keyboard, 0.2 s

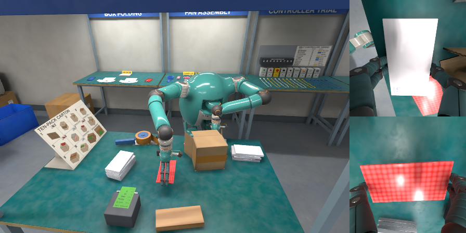R -49 694 712, 0 100 -1, -8 -1 -100, 126, tips 0 -89 137, 12 87 138, -12 87 138. L 267 745 1055, 1 100 0, -27 0 -96, 81, tips 0 53 145, 12 -46 147, -12 -45 147. Base. Camera 765, -1 46 89, 100 1 0

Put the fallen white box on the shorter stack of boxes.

R> a11 r2 w4 e13 L> d9 r22 w1 x15
